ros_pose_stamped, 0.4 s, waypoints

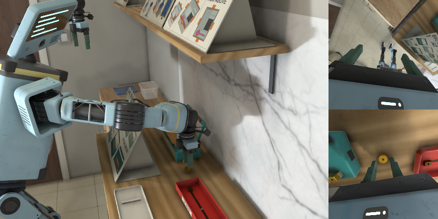R 479 -529 42, 0 0 -100, -39 -92 0, 36. L 451 192 455, 0 0 -100, 0 -100 0, 110. Base. Camera -401 -1426 799, 60 70 -38, 74 -67 -5
right_pose: {position: {x: 0.4794, y: -0.5291, z: 0.0420}, orientation: {x: -0.980, y: 0.197, z: 0.002, w: 0.001}}
right_gripper: {position: 0.0362}
left_pose: {position: {x: 0.4511, y: 0.1923, z: 0.4547}, orientation: {x: 1.000, y: 0.000, z: 0.000, w: 0.000}}
left_gripper: {position: 0.1100}
base: {forward: 0.0000, left: 0.0000, turn_left: 0.000}

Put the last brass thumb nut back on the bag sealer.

right_pose: {position: {x: 0.4783, y: -0.5281, z: 0.0189}, orientation: {x: -0.980, y: 0.197, z: 0.000, w: 0.004}}
left_pose: {position: {x: 0.4510, y: 0.1924, z: 0.4549}, orientation: {x: 1.000, y: 0.000, z: 0.000, w: 0.000}}
base: {forward: -0.0001, left: 0.0000, turn_left: 0.000}
